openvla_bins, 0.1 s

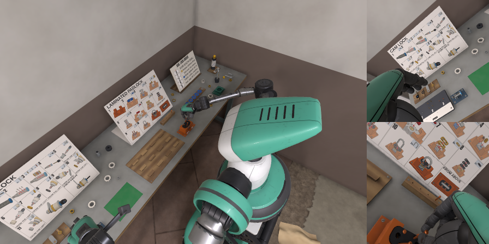R 17 -24 1361, -2 61 79, -82 -46 34, 0, tips 15 38 124, 16 54 125, 6 44 70, -10 41 62, -21 40 56. L -273 355 675, 0 64 77, 82 44 -37, 96, tips 15 12 123, 21 -106 124, 4 -106 125, -13 -107 122, -28 -104 102. Base. Camera 1127, 0 -64 -77

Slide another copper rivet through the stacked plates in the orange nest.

128 128 129 130 127 129 0 128 128 128 128 128 128 128 128 128 128 128 128 128 128 128 128 128 128 128 128 128 255 128 128 128 128 128 128 128 128 128 128 128 128 128 128 128 128 128 128
